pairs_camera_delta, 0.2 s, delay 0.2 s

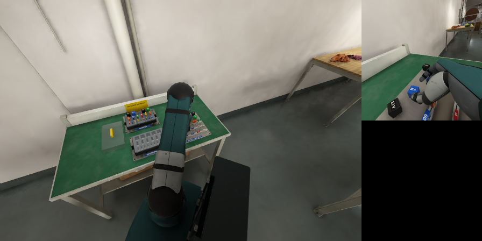R 15 -16 1061, -44 1 90, 81 -42 41, 23, tips 15 20 125, 15 73 126, 6 44 74. Base. Head -68 46. Camera 1618, 0 -69 -72

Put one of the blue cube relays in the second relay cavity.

position x=-13 y=+1 z=+27 rotation rx=-2.2 ry=-0.5 rz=-3.5 grip=+1 thumb thumb_x=+0 thumb_y=+0 thumb_z=+0 index index_x=+0 index_y=+0 index_z=+0 middle middle_x=+0 middle_y=+0 middle_z=+0 | base forward=+0 left=+0 turn_left=+0.0 | head pan=+0.1 tilt=+0.0
